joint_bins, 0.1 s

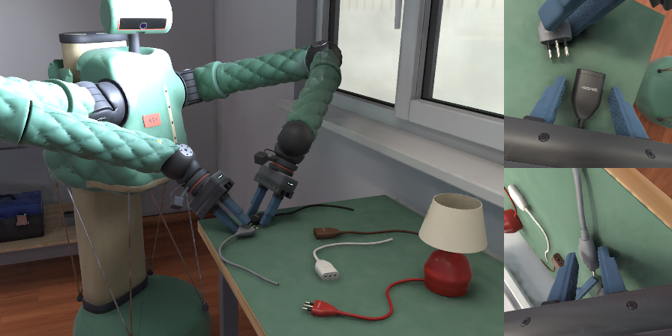R joints -45 111 30 137 32 -48 1, 674 -339 846, 77 10 -63, -64 1 -77, 26. L joints 105 9 -111 93 129 -51 127, 676 -258 836, -25 -42 -87, -86 50 1, 53. Torso joints 493. Camera 1217 -1206 1306, -48 82 -30, 86 51 0

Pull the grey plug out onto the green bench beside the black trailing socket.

133 126 126 130 131 126 124 78 129 130 129 128 129 126 128 123 128
